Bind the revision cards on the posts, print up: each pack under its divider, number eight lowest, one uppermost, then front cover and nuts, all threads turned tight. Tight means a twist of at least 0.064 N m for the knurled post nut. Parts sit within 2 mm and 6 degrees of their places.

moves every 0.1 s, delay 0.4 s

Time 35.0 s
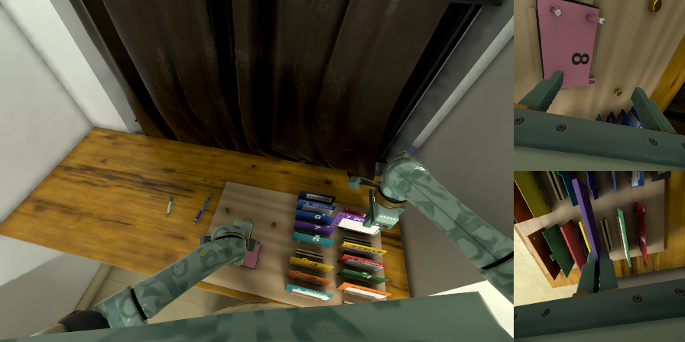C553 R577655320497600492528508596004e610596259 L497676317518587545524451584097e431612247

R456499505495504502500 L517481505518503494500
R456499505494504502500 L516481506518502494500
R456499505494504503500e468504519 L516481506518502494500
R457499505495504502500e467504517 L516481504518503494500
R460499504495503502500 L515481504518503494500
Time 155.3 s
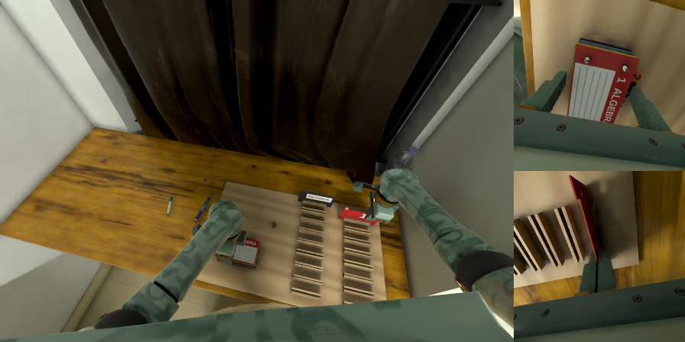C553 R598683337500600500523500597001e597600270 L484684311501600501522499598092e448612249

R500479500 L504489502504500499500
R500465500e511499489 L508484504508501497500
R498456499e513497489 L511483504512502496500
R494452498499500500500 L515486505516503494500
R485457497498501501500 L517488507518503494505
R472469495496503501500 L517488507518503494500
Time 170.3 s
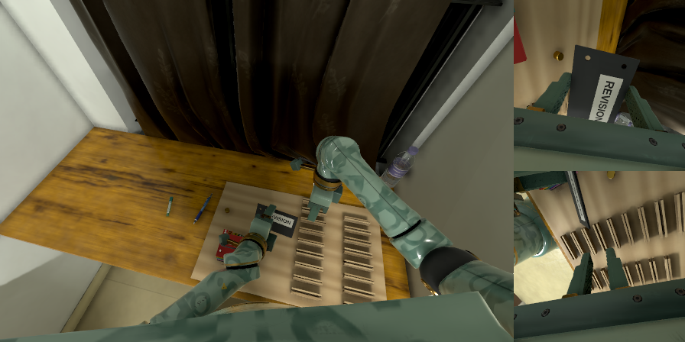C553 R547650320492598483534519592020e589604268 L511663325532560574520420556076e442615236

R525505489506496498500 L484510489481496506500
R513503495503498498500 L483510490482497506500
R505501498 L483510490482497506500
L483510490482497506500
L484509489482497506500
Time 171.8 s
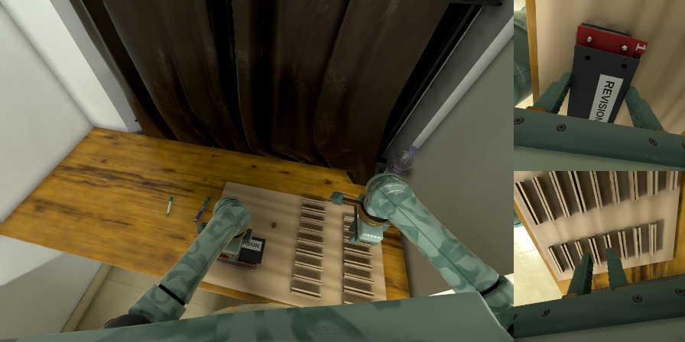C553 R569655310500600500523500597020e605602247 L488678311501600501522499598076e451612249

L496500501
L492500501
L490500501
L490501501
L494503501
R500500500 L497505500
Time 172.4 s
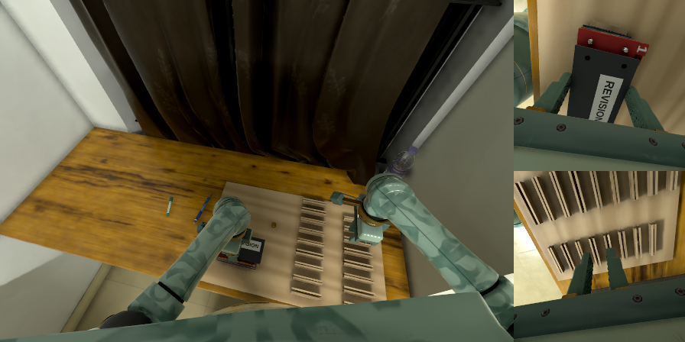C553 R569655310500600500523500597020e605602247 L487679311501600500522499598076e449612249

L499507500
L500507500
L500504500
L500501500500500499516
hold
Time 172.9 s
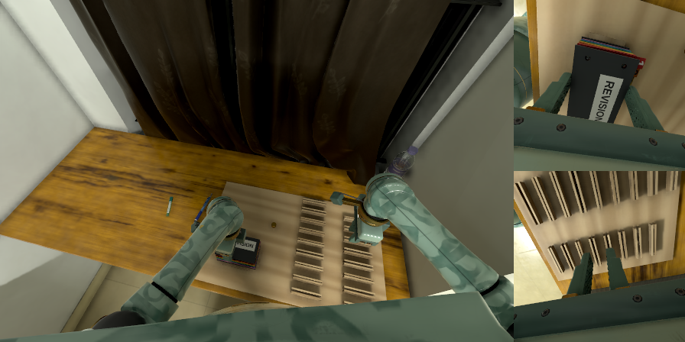C553 R569655310500600500523500597020e605602247 L484681311501600500522499598076e447612249

hold
L500500499
R499500500500499500512 L500499499
R495503503500495500500 L500492499
R490507508500489500500 L498484500
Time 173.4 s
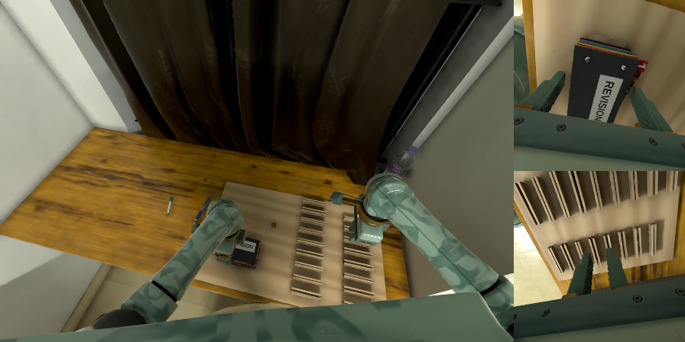C553 R569655310500600500523500597020e605602247 L484682311502600500522499598092e447612249

R481512517500479500500 L491480499
R472518524500470500500 L482480496500500501500
R466522529501463500500 L469482493
R462523531501460501500e469505534 L457483491
R461524532501459501500e466502535 L451483489
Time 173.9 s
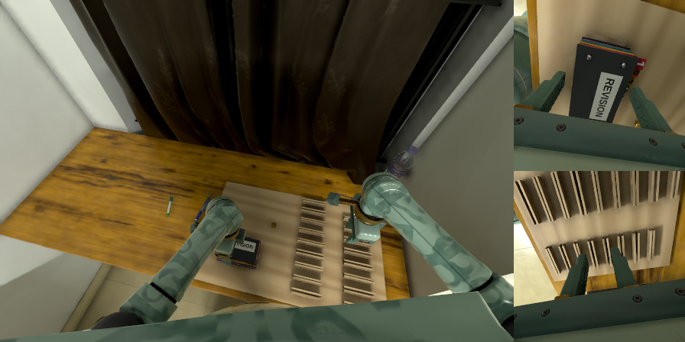C553 R566657313500600500511500599032e601604252 L483678311502600501522499598092e446613247

R462523531501459500500e466498536 L448483488
R468520528501464500500e469495532 L447482488
R474516522501471500500 L447482488499500501500
R483510514501482500500 L448482488
R492505507501491500500 L448483488
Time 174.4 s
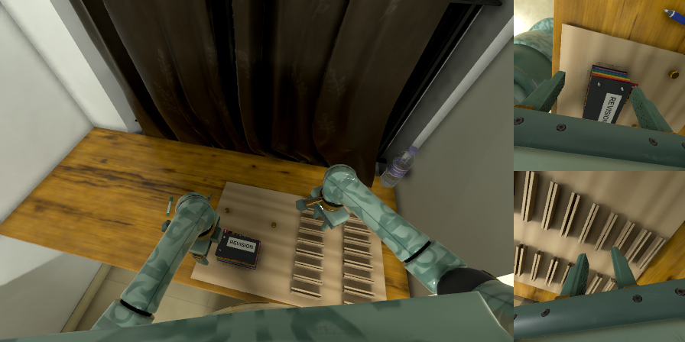C553 R547670328500600499444500583032e585605270 L463668307501600501522499598092e435614237

L452484489e477495487
R499500500500499501500 L459486491
L472490493
L484494496
L493497498
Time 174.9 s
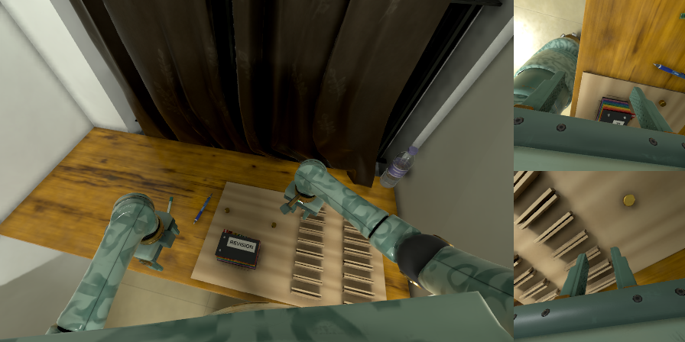C553 R538676337501600500417501556032e576603278 L435659300501600501522499598092e420612228

hold
L500500500
hold
hold
hold
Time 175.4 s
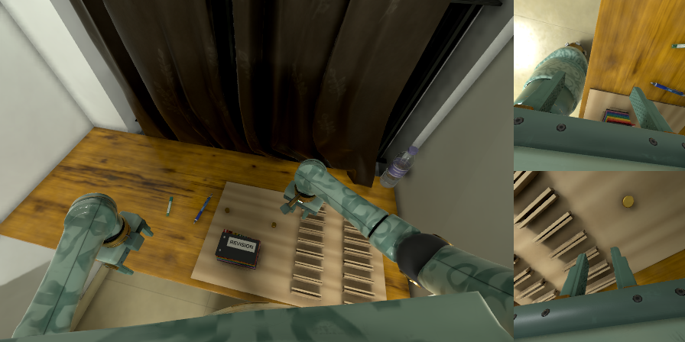C553 R537676337500600500417500556032e576603278 L425655298501600500522500598092e416611226

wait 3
B502502505
B505509517
B509519534
B513529550
L497502500 B516535560
B516537564
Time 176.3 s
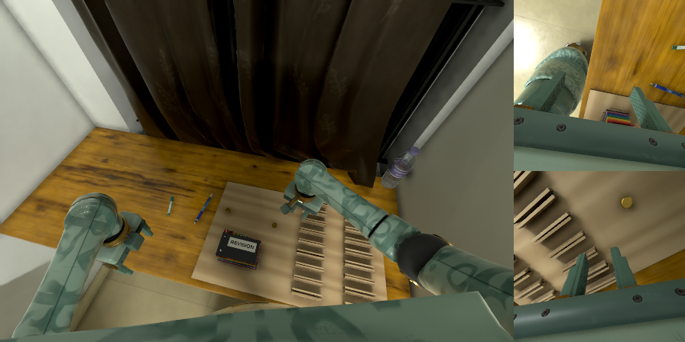C553 R537676337499600500417500556032e575603279 L424654298500600500522500598092e414611227

B516536563
B514531556
B511524543
B507515526
L502498499
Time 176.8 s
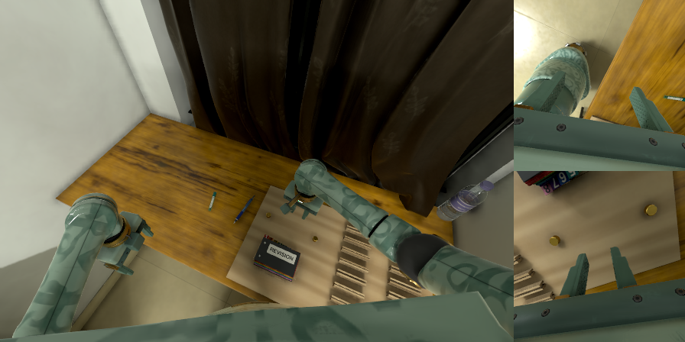C553 R537676337500600499417500556032e577603278 L425655298501600500522500598092e416611226

L502498499500500501500
hold
hold
hold
hold
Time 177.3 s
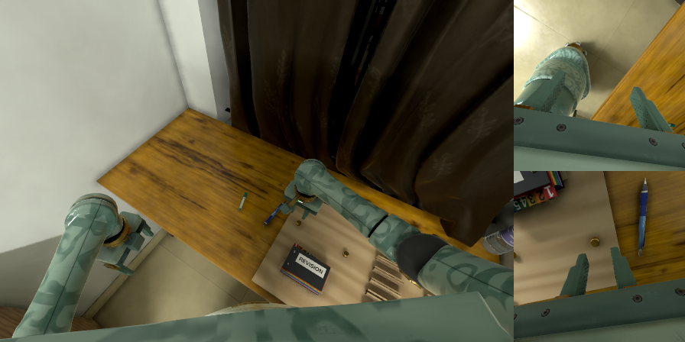C553 R537676337500600499417500556032e577603278 L425655298500600500522500598092e416611226

hold
hold
hold
L500500500
R500502500
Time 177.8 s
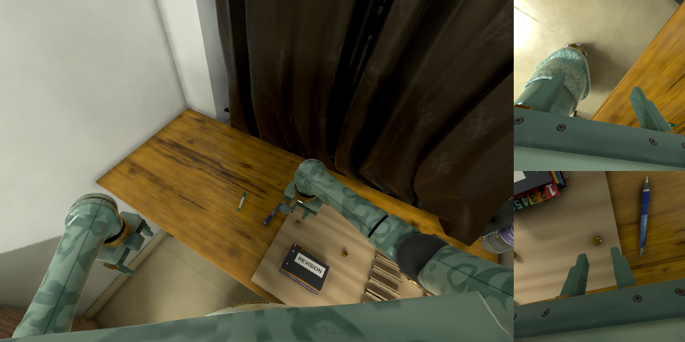C553 R537676337500600500417500556032e576603278 L425655298500600500522500598092e416611226

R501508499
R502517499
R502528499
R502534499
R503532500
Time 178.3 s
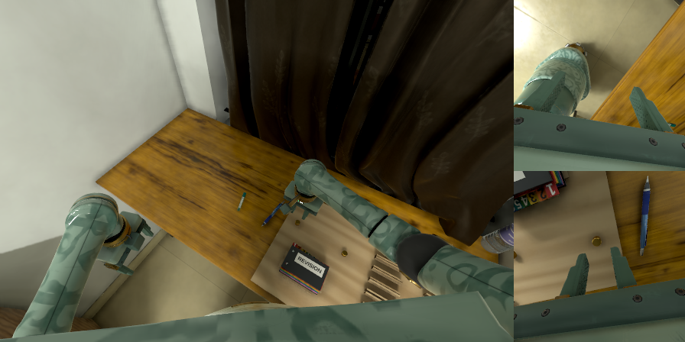C553 R538677337500600499417500556032e576603279 L425655298500600500522500598092e416611227

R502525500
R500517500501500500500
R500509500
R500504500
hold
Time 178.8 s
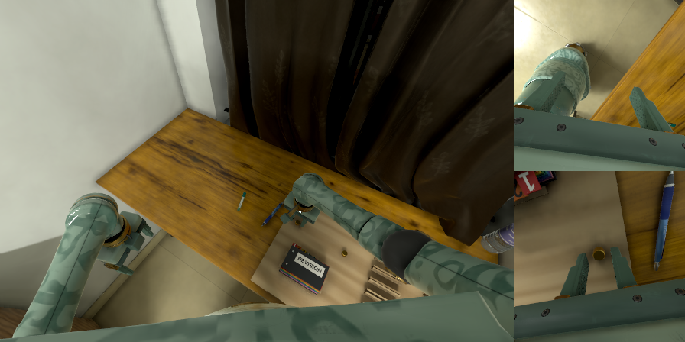C553 R539693336500600499417500556032e569603281 L425655298500600500522500598092e416611226

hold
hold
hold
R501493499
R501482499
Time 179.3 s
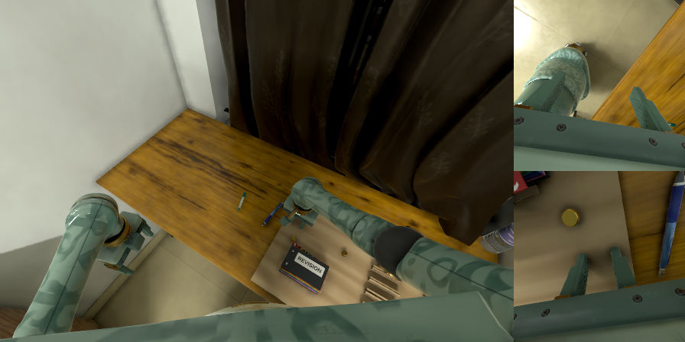C553 R538695337500600500417500556032e567602282 L425655298500600500522500598092e416611227

R501468500
R500460499500499500500
R499462496500496500500
R497470491500490500500
R493484481499478500500
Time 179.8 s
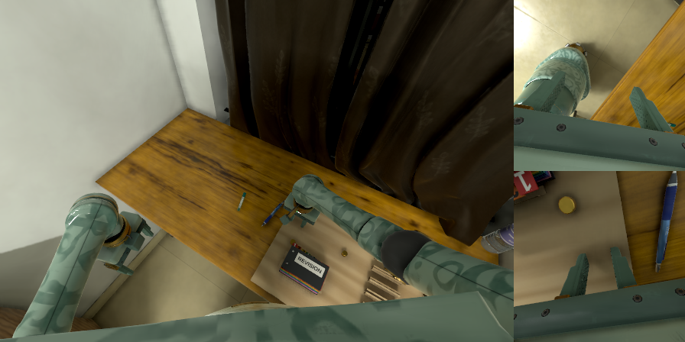C553 R539688336500600500417500556032e572603279 L425655298500600500522500598092e416611226

R490495473499467500500
R490500471499465500500
R491500475500470500500
R495500484500481500500
R498500492500491500500
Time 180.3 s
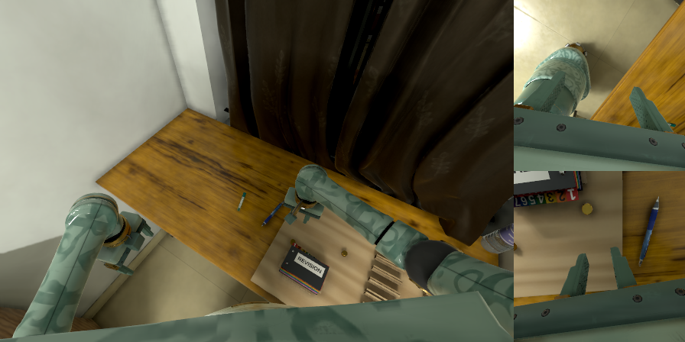C553 R536675329500600500404500529032e581604275 L425655298500600500522500598092e416611226

hold
hold
R500500500
hold
R500501500
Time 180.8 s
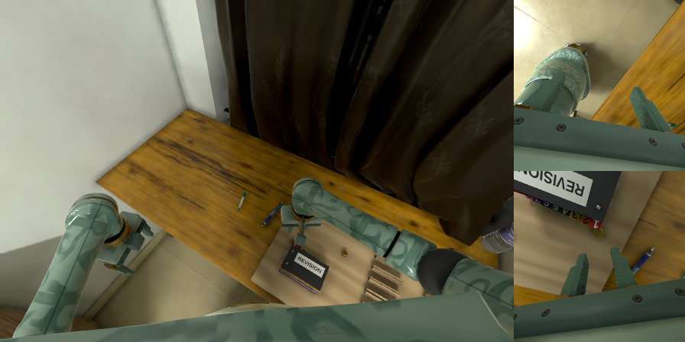C553 R534676322500600500400500498032e584604272 L425655298500600500522500598092e416611226

R500506499
R499513497
R499525494499500500500
R498534493
R499533494
R499528496
R500519498
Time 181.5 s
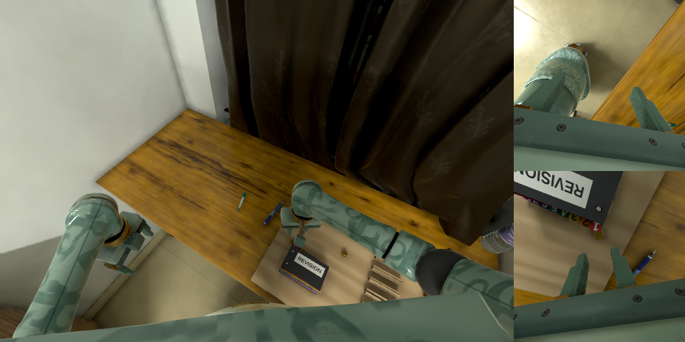C553 R533680321500600500400500498032e582605272 L425655298500600500522500598092e416611227

R500511499
R500505500
R500502500
hold
hold
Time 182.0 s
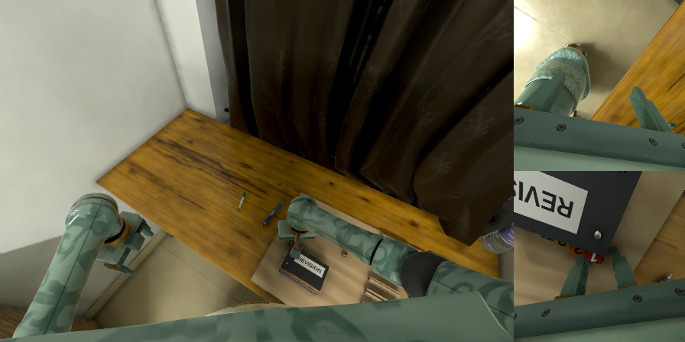C553 R533695319500600499400500498032e577607272 L425655298500600500522500598092e416611227

R500502500500500500480
hold
hold
hold
hold
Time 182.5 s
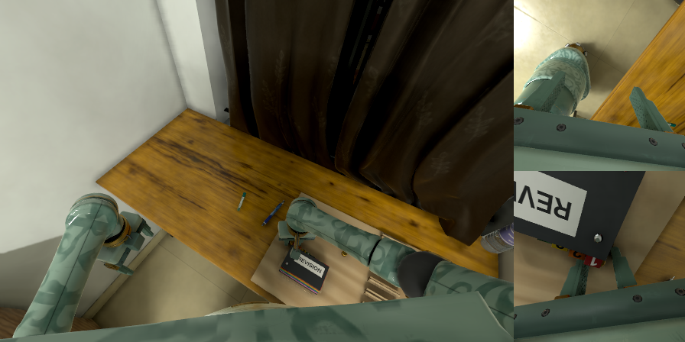C553 R533695319500600500400500498028e576607272 L425655298500600500522500598092e416611227

hold
R500497500
R500490500
R501477501
R502462501
R502458499500497500500
R502466495499491500500e515497497
